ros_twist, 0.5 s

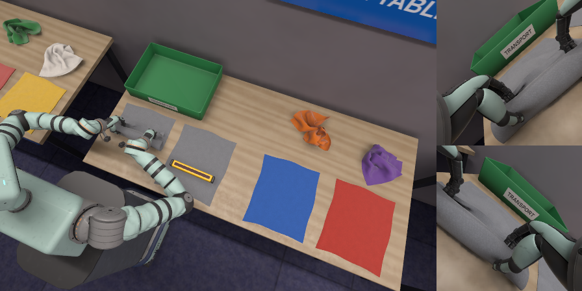R 441 -84 31, 2 14 -99, 100 0 2, 32, tips 13 9 105, 17 54 106, 3 53 106. L 441 76 33, 3 -14 -99, -100 1 -3, 31, tips 12 -13 105, 17 -56 105, 4 -57 106. Base. Camera 170 -551 1122, 32 13 -94, 38 -93 0

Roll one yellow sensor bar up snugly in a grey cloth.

right_twist: {linear: {x: -0.004, y: 0.000, z: 0.010}, angular: {x: 0.01, y: 0.60, z: 0.00}}
right_gripper: {position: 0.000}
right_thumb: {thumb_x: 0.000, thumb_y: 0.002, thumb_z: 0.000}
right_index: {index_x: 0.001, index_y: -0.002, index_z: 0.000}
right_middle: {middle_x: 0.001, middle_y: -0.006, middle_z: -0.001}
left_twist: {linear: {x: -0.006, y: 0.001, z: 0.011}, angular: {x: 0.00, y: 0.61, z: 0.00}}
left_gripper: {position: 0.000}
left_thumb: {thumb_x: 0.000, thumb_y: 0.000, thumb_z: 0.000}
left_index: {index_x: 0.000, index_y: 0.000, index_z: 0.000}
left_middle: {middle_x: 0.000, middle_y: 0.003, middle_z: -0.001}
cmd_vel: {linear: {x: 0.000, y: 0.000}, angular: {z: 0.000}}
